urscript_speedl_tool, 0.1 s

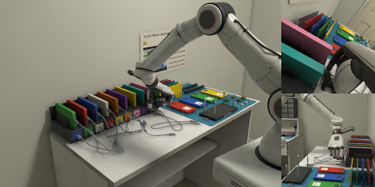R 73 550 1281, -10 99 11, 74 0 67, 1, tips 25 50 155, 26 81 157, 9 64 90, -15 61 80, -31 59 72. Base. Camera 572, -1 34 94, 100 2 0

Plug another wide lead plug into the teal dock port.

speedl(in_tool([0.006, -0.003, -0.003, 0.00, 0.00, 0.00]), a=5)
rq_move(255)
set_thumb([0.000, 0.000, 0.000])
set_index([0.000, 0.000, 0.000])
set_middle([0.000, 0.000, 0.000])
set_ring([0.000, 0.000, 0.000])
set_little([0.000, 0.000, 0.000])
set_base([0.000, 0.000, 0.00])
